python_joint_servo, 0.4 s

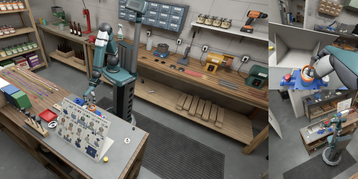R joints -25 16 142 -23 41, 457 224 190, 6 47 -88, 99 -12 0, 14, tips 15 27 124, 15 67 125, 7 43 73. Torso joints 675. Base. Camera 857 1003 1008, -60 -52 -61, -70 70 9
arm.servo_j([-0.439, 0.273, 2.471, -0.394, 0.721])
arm.gripper.move(0.014)
arm.move_thumb(0.015, 0.027, 0.124)
arm.move_index(0.015, 0.067, 0.125)
arm.move_middle(0.007, 0.043, 0.073)
torso.move(0.675)
base.move(0.000, 0.000, 0.000)

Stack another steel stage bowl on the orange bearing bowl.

arm.servo_j([-0.399, 0.250, 2.487, -0.388, 0.737])
arm.gripper.move(0.042)
arm.move_thumb(0.015, 0.004, 0.124)
arm.move_index(0.015, 0.090, 0.125)
arm.move_middle(0.007, 0.043, 0.074)
